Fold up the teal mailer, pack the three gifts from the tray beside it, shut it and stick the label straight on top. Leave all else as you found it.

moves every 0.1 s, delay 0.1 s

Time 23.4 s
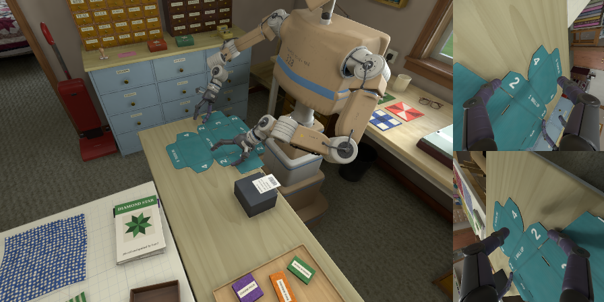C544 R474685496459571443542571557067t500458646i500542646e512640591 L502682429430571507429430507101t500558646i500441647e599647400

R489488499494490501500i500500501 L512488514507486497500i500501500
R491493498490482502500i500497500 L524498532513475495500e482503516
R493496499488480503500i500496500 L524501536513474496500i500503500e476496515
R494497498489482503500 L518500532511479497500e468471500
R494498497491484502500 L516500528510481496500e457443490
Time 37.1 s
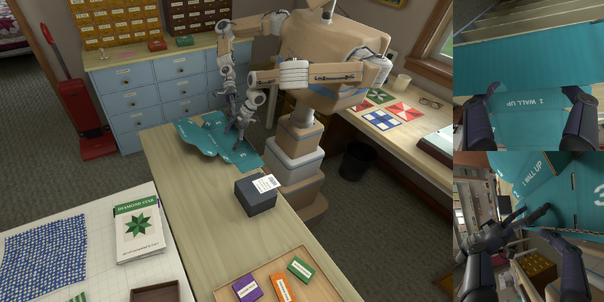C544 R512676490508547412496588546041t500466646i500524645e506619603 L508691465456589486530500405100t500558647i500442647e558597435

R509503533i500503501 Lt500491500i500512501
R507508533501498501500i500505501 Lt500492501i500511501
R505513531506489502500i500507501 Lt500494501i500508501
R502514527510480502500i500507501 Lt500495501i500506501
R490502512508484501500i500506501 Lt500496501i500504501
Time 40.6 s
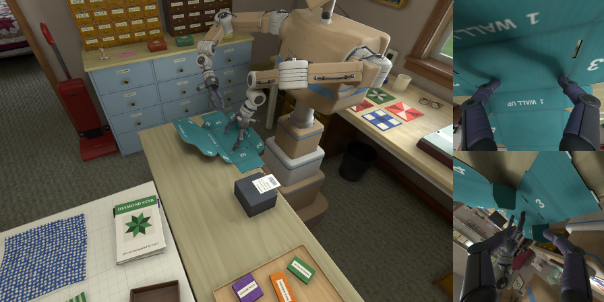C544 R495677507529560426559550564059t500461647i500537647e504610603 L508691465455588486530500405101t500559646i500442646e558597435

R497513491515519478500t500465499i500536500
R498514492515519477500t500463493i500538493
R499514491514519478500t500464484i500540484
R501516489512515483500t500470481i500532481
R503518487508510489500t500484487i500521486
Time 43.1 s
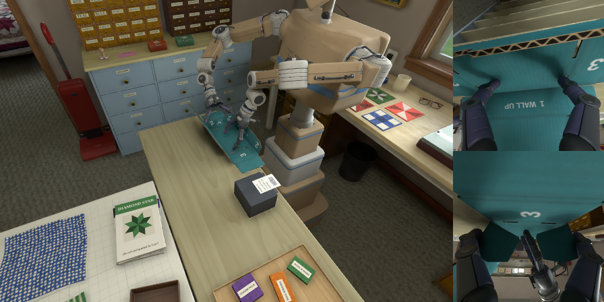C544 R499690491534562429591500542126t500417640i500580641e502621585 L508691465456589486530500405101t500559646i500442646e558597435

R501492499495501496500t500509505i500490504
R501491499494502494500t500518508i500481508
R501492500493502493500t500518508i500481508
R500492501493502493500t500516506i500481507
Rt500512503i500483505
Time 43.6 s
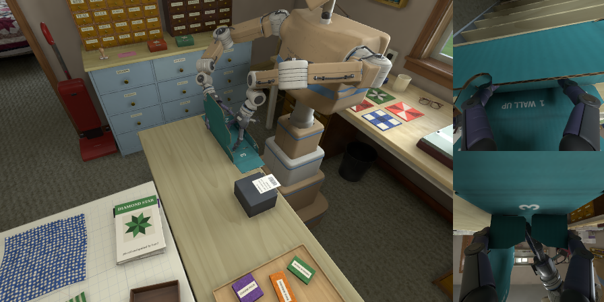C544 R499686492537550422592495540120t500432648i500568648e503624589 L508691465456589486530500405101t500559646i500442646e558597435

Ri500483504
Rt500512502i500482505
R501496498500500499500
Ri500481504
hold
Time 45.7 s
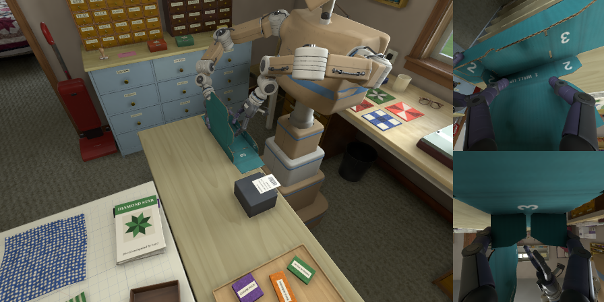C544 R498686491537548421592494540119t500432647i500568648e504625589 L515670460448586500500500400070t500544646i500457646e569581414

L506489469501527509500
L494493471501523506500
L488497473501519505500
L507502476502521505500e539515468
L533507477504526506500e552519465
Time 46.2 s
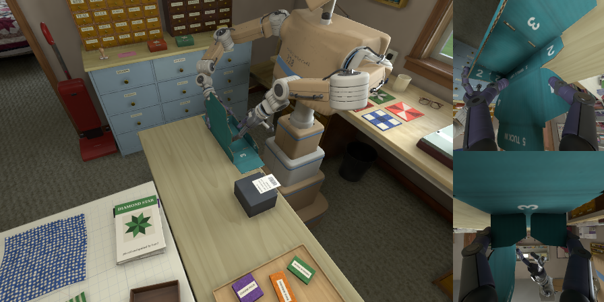C544 R499686491537549421592494539119t500432647i500568648e504625589 L513667446444579525460500408068t500542646i500457646e589588389

L546512479506530508500e559522467
L544518480507532508500e550525476
Re500500497 L532527484508533508500e526532489
L520533489509531508500
L511533496507523506500
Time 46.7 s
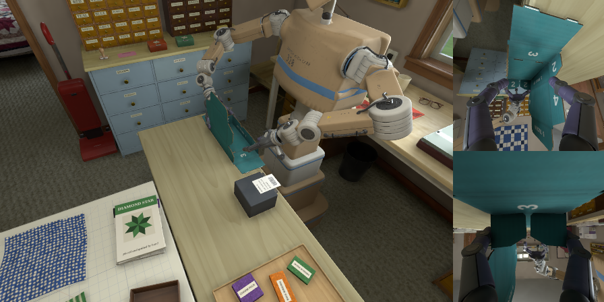C544 R499686491537549421592494540119t500432647i500568648e504625589 L533677436458567562418501443070t500544646i500457646e608602379

L504525503504512503500
L501515505
hold
hold
hold
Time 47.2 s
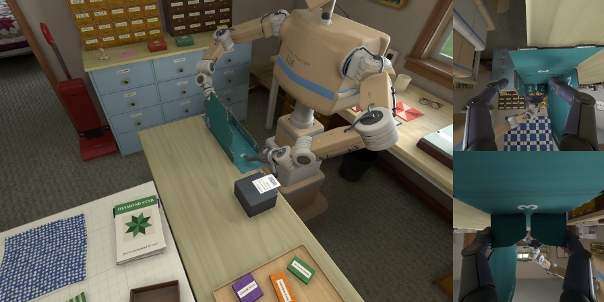C544 R499686491537549421592494540119t500432647i500568648e504625589 L534686436466561571410500457070t500544646i500457646e605607380

hold
Ri500483504
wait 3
L491499510
L481500517
L475501514
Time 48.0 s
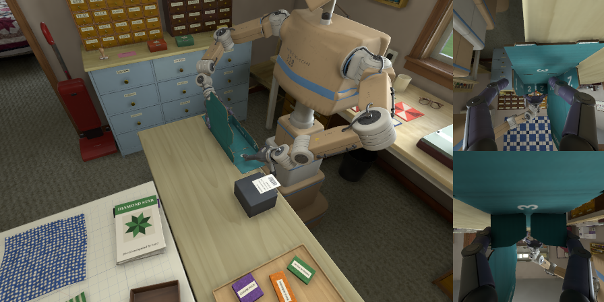C544 R499686491537549421592494540120t500432647i500568648e504625589 L530687440466561571410500457070t500544646i500457646e601608382

L473501508
L477501513
L482502521
L487502522
L492501518i500502500
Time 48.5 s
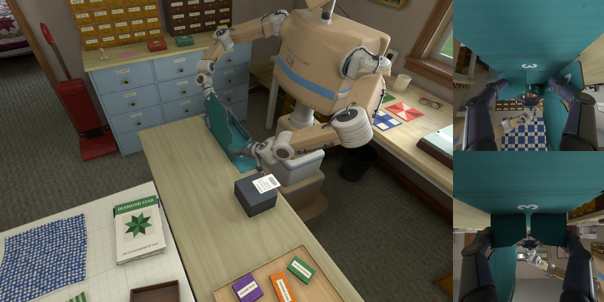C544 R498687492537549421592494539120t500432647i500568648e504625590 L519688447467562571409501458072t500544646i500455646e590611388

L500498503500498501500i500503501
L509497485499495500500i500503501
L514495475498490499500
L515494475497485498500
L513495477496483498500i500499500e524491488
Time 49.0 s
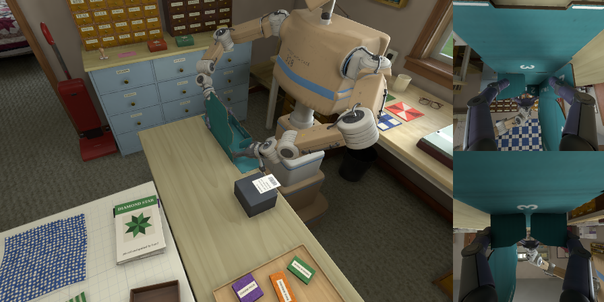C544 R499687491537549421592494540120t500432647i500568648e504625590 L522687441459564565416500446069t500544646i500458647e598610383

L508495478496483497500
L491496483497483497500
L475498491497484497500
L476499505499496500500
L488500516501510502500
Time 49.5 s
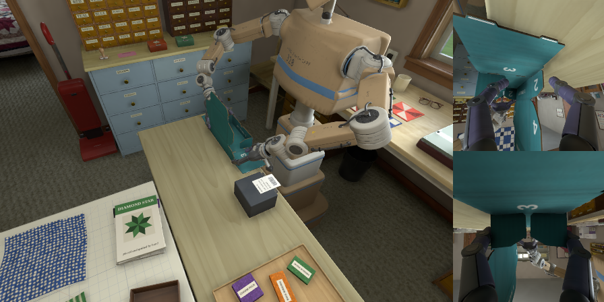C544 R499687491537549421592494540120t500432647i500568648e504625589 L516686434447569550432500427070t500544646i500457647e599608382

L505501518503517503500
L515501516504518503500
L515501516504518503500
L507501518504517503500
L499502520503512502500t500498500
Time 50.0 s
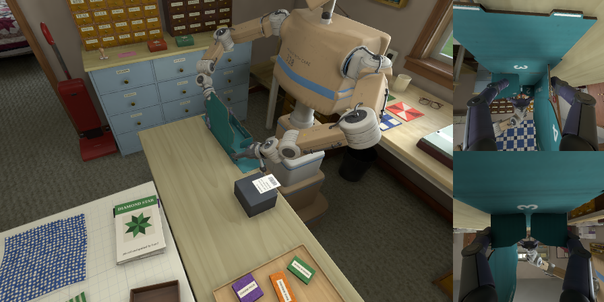C544 R499687491538549421591494540120t500432647i500568648e504624589 L520687443462562568412500452071t500545646i500457647e594610385

L494502521501507500500
L493501520500503500500
L493501519t500498501
L496500515t500496501
L500500508t500495501
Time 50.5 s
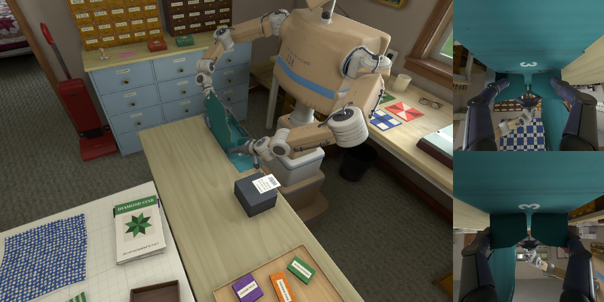C544 R498687492537549421592494540120t500433647i500569648e504624590 L518689451466562571410500457068t500543646i500459647e589612389

L508497493i500498500
L517496482
L521495476t500501500i500497500e516491489
L520495476t500502500
L512496486i500499500
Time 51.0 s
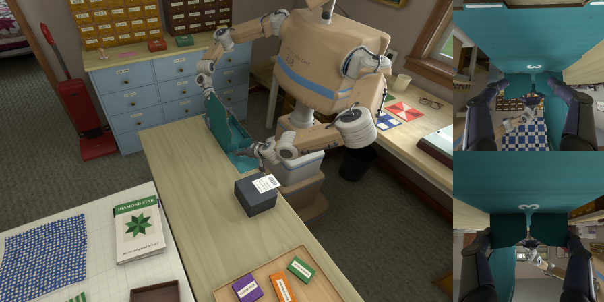C544 R499687491537549421592494540120t500432647i500569648e504625589 L525687442466562571410500457069t500542646i500457647e596609384

L505498495i500501500
hold
hold
R503498501 L520500501502491502500t500494500i500506500
R504498502 L540500500504483503500t500488500i500512500
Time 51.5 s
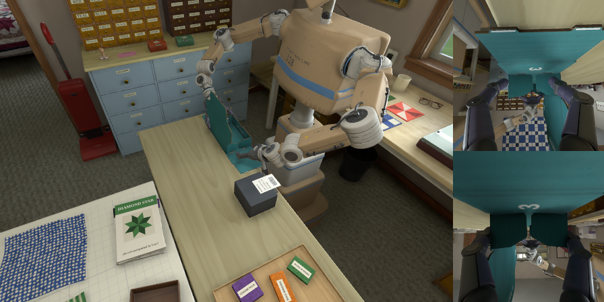C544 R499687491537549421592494540120t500433647i500569648e504624589 L528688441463561570411500454068t500542647i500458647e600609382

R507498503500499500500 L550499499505478504500i500512500
R506499502 L548499500505478505500t500488499i500512500
R503499502500499500500 L545500501506478505500t500496499i500506499
L541500501505480504500t500487496i500518495
L527499500503488502500t500497499i500504499
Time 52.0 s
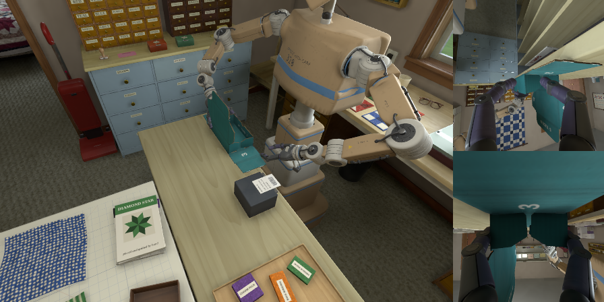C544 R501687492538549422591494541120t500432647i500569648e504624590 L552688440433551554437500423036t500527645i500474646e633615377

L510499500501496501500t500489497i500516496
L501499501t500504502i500495503
hold
hold
Lt500502501
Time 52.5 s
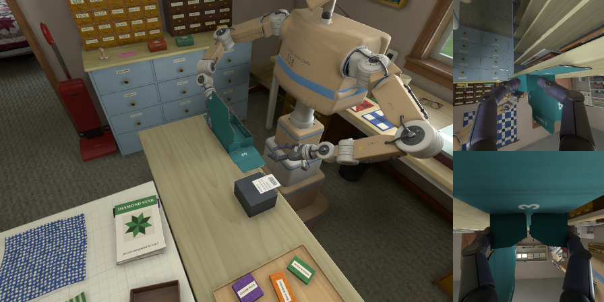C544 R501687492538549422591494541120t500432647i500569648e504624590 L554688439431550552439500420033t500526646i500476647e636615377

hold
R501498502
hold
hold
hold
R501499501 L502510500
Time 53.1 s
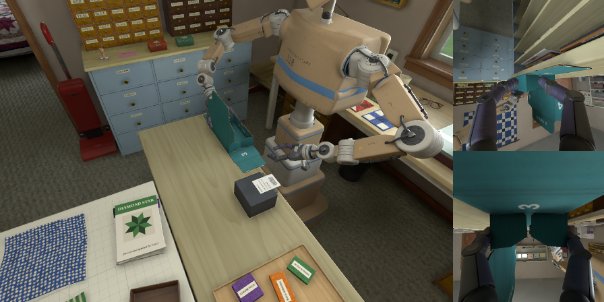C544 R501686492538549422591494541120t500432647i500569648e504624590 L554688439431550553439500421034t500526646i500475647e636615377

L502520500
L502525499
L501523498
L495514496
L488503494
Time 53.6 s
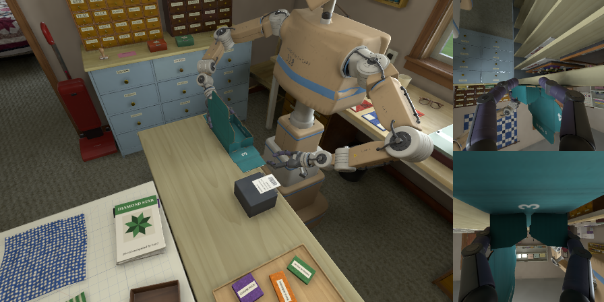C544 R501687492538549422591494541120t500432647i500569648e504624590 L553699438431550553439500421034t500526646i500475647e631621378

L484498492
L484496492498501501500
L491491495490508504500
L498485498481517508500
L501483499476521510500
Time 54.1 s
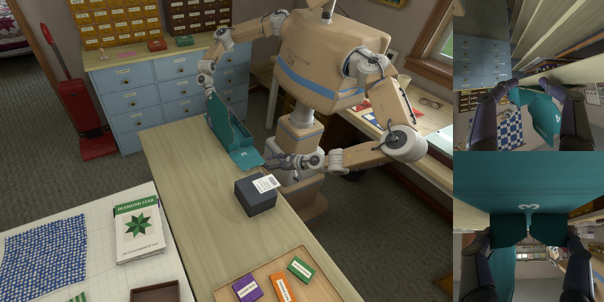C544 R501686492538549421591494541120t500432647i500569648e504624590 L547695435434553554430485430034t500526646i500475647e628618377

L501483499475521510500
L497484499475522510500
L493484500475522510500
L490483501475522510500
L488483501475522510500t500501500
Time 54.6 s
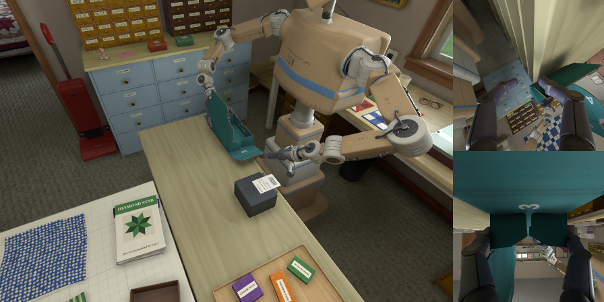C544 R501686493538549421591494541120t500432647i500569648e504624591 L545688434444565551418447477034t500526646i500475647e625609376

L487484502475522510500
L485484503475522510500e474481501
L484483505475521510500
L483483505474521510500
L482483507475522510500
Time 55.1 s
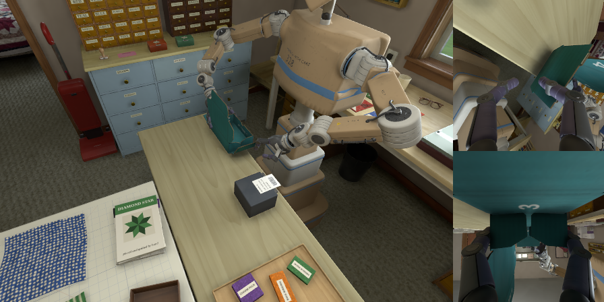C544 R501686492538549421591494541120t500432647i500569648e504625591 L537680435448576540432435535034t500526646i500475647e613600377

L481484509475522510500
L481486511475521510500
L481487513475521510500
L482488515475521510500
Rt500513503i500484504 L482490515477520509500
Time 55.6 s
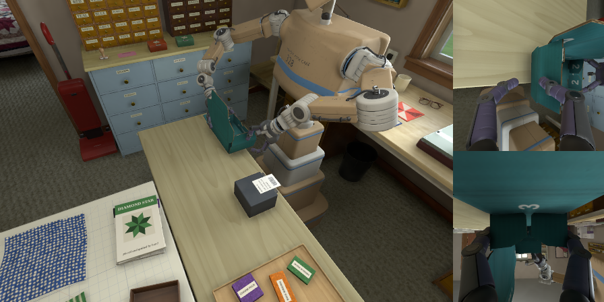C544 R501687493538549421591494541120t500432647i500569648e504625591 L527673440446580525468453582034t500526646i500475647e596591384

L485495516486512506500e471490518
L488501516495505503500e478497514
L492507513502502502500
L494510511504502502500t500504501
R503498499 L497508507t500506502
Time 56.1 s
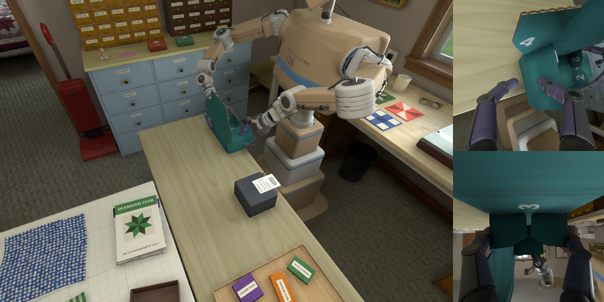C544 R500687493538549421591494540120t500432647i500569648e504625591 L521675447443579524483460590032t500523645i500475647e587591390

L500504503502500500500t500506502
hold
hold
Lt500506502
Rt500511503i500486504
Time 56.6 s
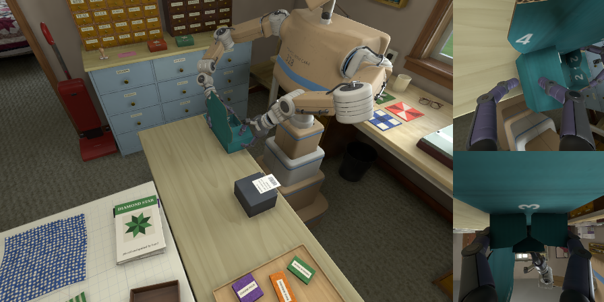C544 R500687493538549421591494540120t500432647i500569648e504624591 L520676448443578525484459590034t500525646i500475647e587592389

R503498499500499502500t500504501i500494502 L501500501500499500500
R503498498501499505500t500499500i500501500
R504498498501499507500t500498500i500502500 Lt500505501
R504499498500498507500
hold
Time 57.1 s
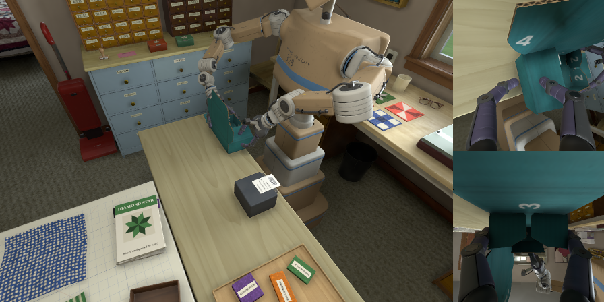C544 R501687493535552422591501542126t500428646i500572647e504623592 L520676448443578525483459590036t500527647i500475647e587592390

Lt500503500
R502498500500500501500i500498501
Rt500503501i500497501 Lt500502500
hold
Rt500503501
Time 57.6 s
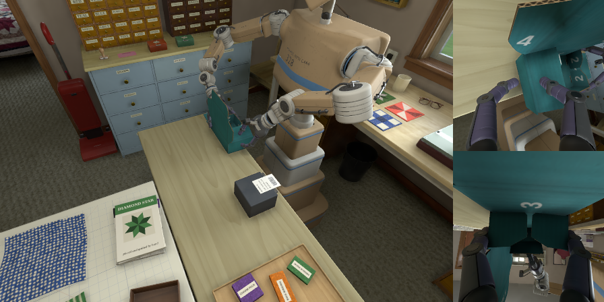C544 R501687493534553422591502542126t500428646i500572647e504623592 L520676448443578525483459590036t500527646i500475647e587593390

R501499499i500497501 L499507504504502501500t500502501
R500500499t500503501 L495515508507505503500t500501501
L495517508502503501500
R501500499t500503502i500496502 L498516508495498498500
R501500500 L500514509488493494500
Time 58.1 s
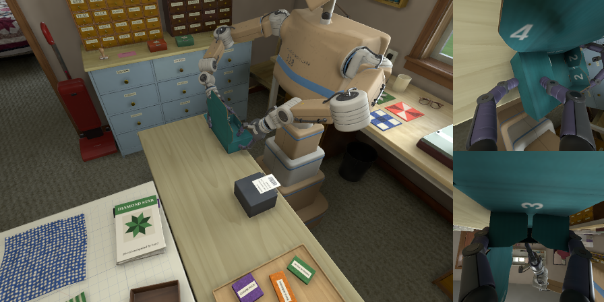C544 R501687492534553422591502542126t500429647i500573647e504623592 L518681452443577529486457589037t500528647i500475647e585598391

Ri500495502 L501514509482489491500t500499500
Rt500504501i500494502 L501514508477486489500
R502500500i500493502 L502514506473484488500
Rt500505501 L502508503479488492500t500498500
L502501501490494497500t500497500
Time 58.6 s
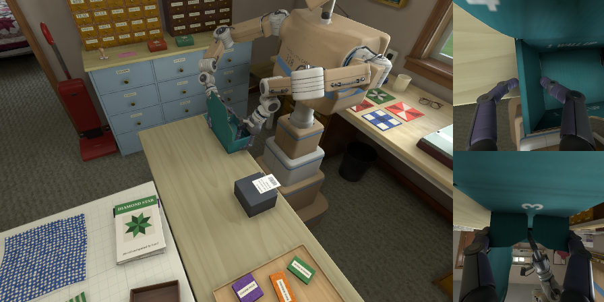C544 R501687493535553422591502542126t500430647i500572647e504623591 L518689455455588487463495593037t500528647i500475647e562594422

R502500499i500494502 Lt500497499
hold
hold
Li500502500
L502499499t500499500i500506500
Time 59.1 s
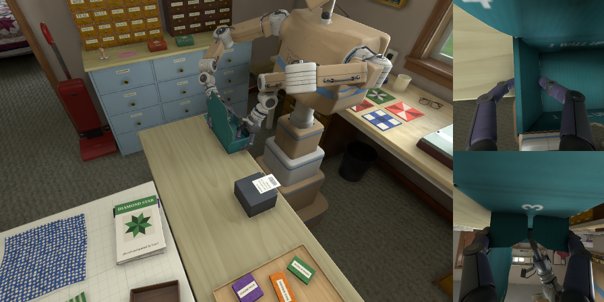C544 R501687492535553422591502542125t500430647i500571647e504623591 L519689454456588484461497592035t500526646i500475647e561594425

L502499498500499499500
Ri500494503 L502500498499499499500t500495499i500508498
Lt500484495i500520492
L502499499t500474489i500532483
Lt500475489i500535481
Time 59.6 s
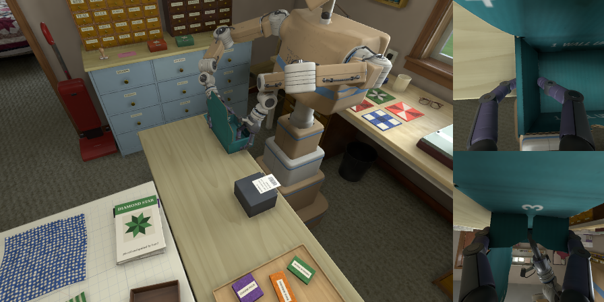C544 R501687493535553423591502542126t500430647i500573647e504623591 L519689453457588483460499592015t500515643i500484645e561594425

Ri500492503 L502498501500500500500t500481492i500534482
Ri500491503 L502498502t500489496i500529485
Rt500503501i500490503 Li500529485
L502499501500499500500t500488495
Ri500490503
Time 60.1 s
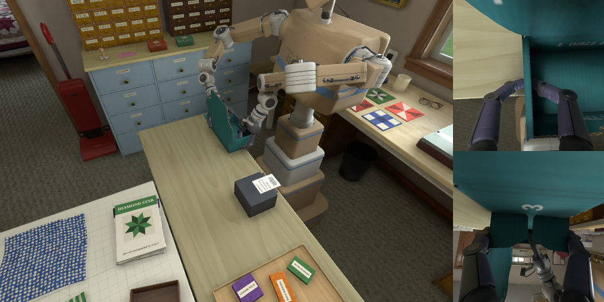C544 R501687493535553423591502542125t500430647i500572647e504623592 L519689453457589482459499591003t500510642i500490644e561594425

Rt500502502 Lt500484493i500531483
L502498500
L502498500499500500500
Li500531481
Rt500505501i500491503
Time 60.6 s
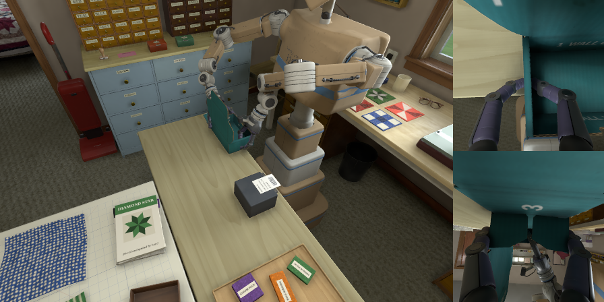C544 R501687493535553422591503542126t500428647i500571647e504623591 L520689452458589480459501591003t500510643i500490645e560594426

Rt500506501
Rt500506501
Lt500487494i500524486
L501498500t500496498i500509496
L502498500t500501500i500499500
L502498499t500503500i500497500
L502498498t500505500i500496500
Lt500513501i500487500
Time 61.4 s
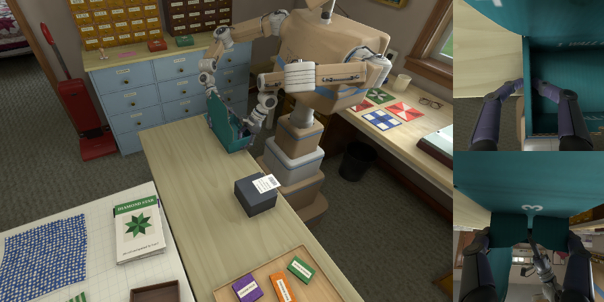C544 R501687492535553423591502542125t500430647i500571647e504623591 L520689452458588481459501591011t500514644i500487645e560594426

Lt500515502i500487501
Lt500515502i500490501
Lt500511502
hold
hold
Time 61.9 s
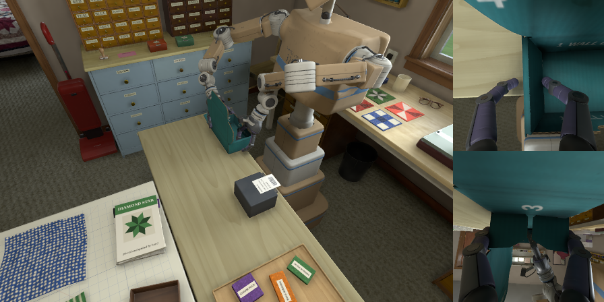C544 R501687492535553422591502542125t500430647i500571647e504623591 L520689452458588480459501591042t500534646i500475646e561593425

Ri500491504 L502499499t500499500
Lt500498500
Rt500504502 L502499499t500496500
L502499499t500495500
Ri500489503 Lt500495500
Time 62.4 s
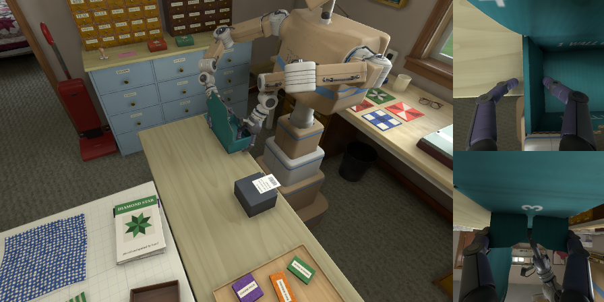C544 R501687492535553423591502542126t500429647i500572648e504623591 L520689452458588480459501591041t500532647i500475646e561593425

L502499499t500495499
Lt500495499
Lt500495499
Lt500495499
hold
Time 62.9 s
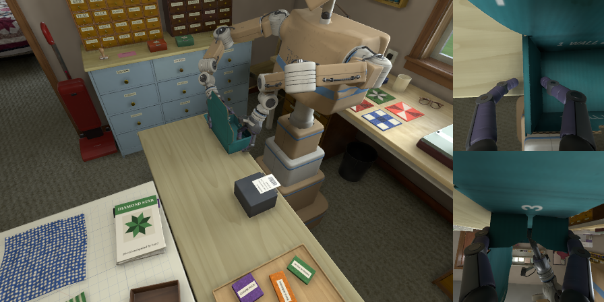C544 R501687492535553422591502542125t500429647i500571648e504623591 L520689452458588480459501591037t500528646i500475646e561594425

Rt500506502 Lt500496499
hold
Rt500504502i500494502 Li500501500
Rt500498499i500499499 Li500503499
Rt500496499i500501499 L501499501t500496499i500504499
Rt500496498i500502498 L501499502i500504499
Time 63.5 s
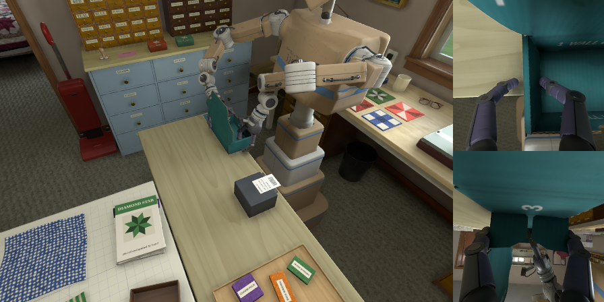C544 R501687492534553422591503542126t500427647i500571647e504624591 L520689452458588480459501591034t500527646i500476646e561594425

Rt500496498i500504498 L501498502i500503500
R502498500i500504498 L501498502
Rt500499499i500503498 L500499502t500498500i500502500
R502498500i500503499 Lt500498500i500502500
Rt500499500i500503499 Lt500498500
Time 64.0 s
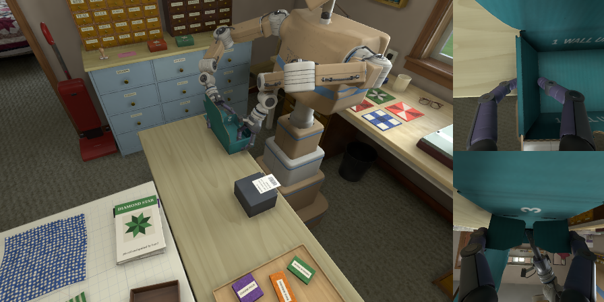C544 R501688492534553422591502542126t500422644i500577644e504624591 L520689453458588480459501591027t500523645i500479645e560594426

Lt500498500i500503500
Lt500498500
Rt500501500i500498501
hold
Li500502500
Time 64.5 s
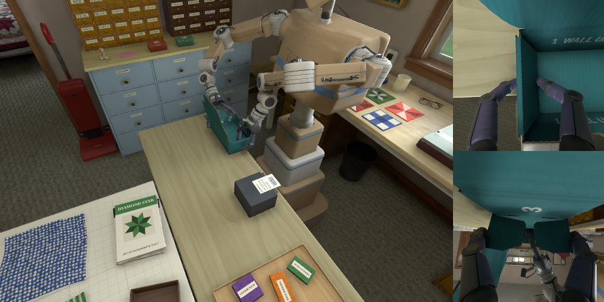C544 R501687493534553422591502542126t500422644i500579644e504624592 L520689453458588480459501591026t500522645i500480646e560594426

R502498498 Lt500499500i500501500
Ri500500501
Rt500504502i500496502 Lt500500501i500501500
Ri500495502 Li500501500
Rt500505502 Li500499500
R502499499t500503501i500497501 Lt500498499i500503499
R503499497i500498501 L502499499t500495498i500507498
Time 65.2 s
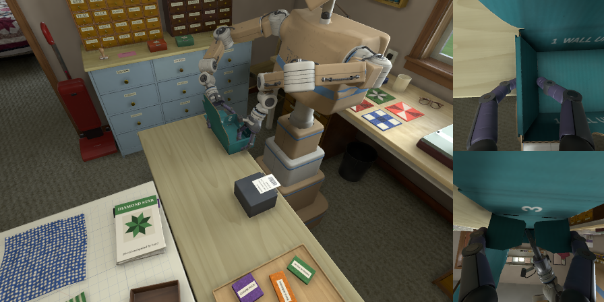C544 R501687492534553422591503542126t500423645i500578644e504624591 L520689453458588480459501591027t500523646i500479646e560594426

R504499495 L503498497i500509497
R505499494t500502501 L503498497i500510497
R505498494t500501501 L502498498t500496499i500510497
Lt500496499i500511497
L501498500t500495499i500513496
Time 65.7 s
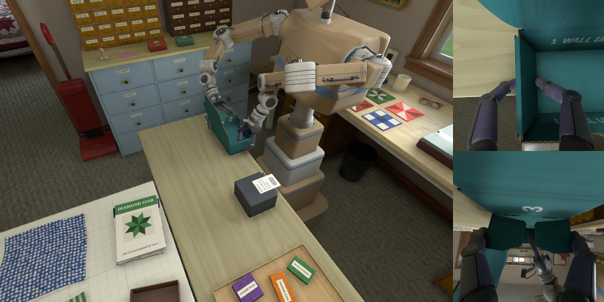C544 R502687490534553422591502542126t500423644i500579644e504624590 L520689452458589480459501591024t500519645i500479646e561593425

Ri500498501 Li500514496
L501498501
R503499498
hold
Rt500503502i500496502
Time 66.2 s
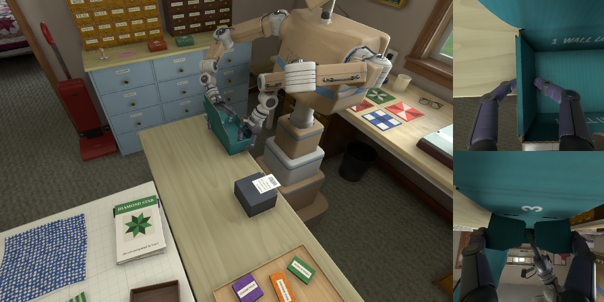C544 R502687490534553422591502541126t500422644i500579644e504624590 L520689451458589480459501591020t500518645i500481646e561593425

R503498499t500506502i500492503
R503498500t500507503i500491504 Li500512496
hold
R502499500
hold
hold
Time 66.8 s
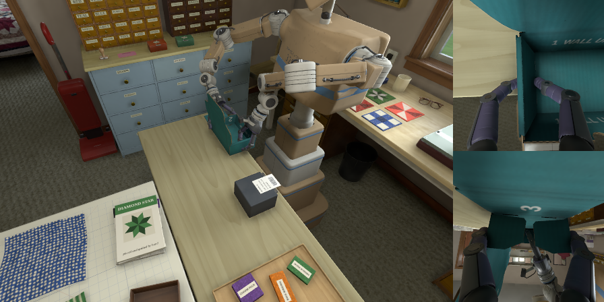C544 R502687491534553422591503542126t500425646i500577645e504624591 L520689451458589480459501591019t500517645i500482646e561593425

hold
Rt500505502i500491503 L501499500502501501500i500512496
Rt500508502i500487504 L502499498504502502500e504498489
L503499497504502503500
Rt500509502i500487505 L504498497504502502500t500494498i500513495
